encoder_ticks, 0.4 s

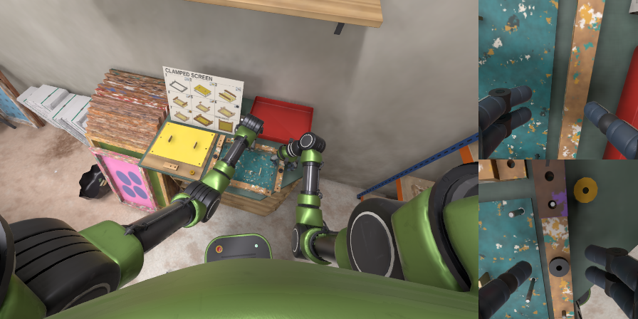R joints 14 0 104 39 -97 103, 473 -251 58, 0 -3 -100, -34 -94 2, 51, tips 0 -35 145, 12 34 146, -12 34 146. L joints -34 28 67 -10 -58 -163, 605 -116 73, -2 1 -100, 94 -34 -2, 50, tips 0 34 145, 12 -33 146, -12 -33 146. Torso joints 712. Base. Head -5 62. Camera 99 -8 859, 47 -4 -88, -8 -100 0
2204,2043,3236,2487,950,3223,51,0,-35,145,12,34,146,-12,34,146,1659,2372,2814,1931,1386,190,50,0,34,145,12,-33,146,-12,-33,146,712,0,0,2048,1995,2751

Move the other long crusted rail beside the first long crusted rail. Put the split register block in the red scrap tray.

2217,2128,3171,2495,932,3238,52,0,-35,145,12,34,146,-12,34,146,1612,2146,3146,1906,1278,218,52,0,34,145,12,-34,146,-12,-34,147,712,0,0,2048,1996,2751
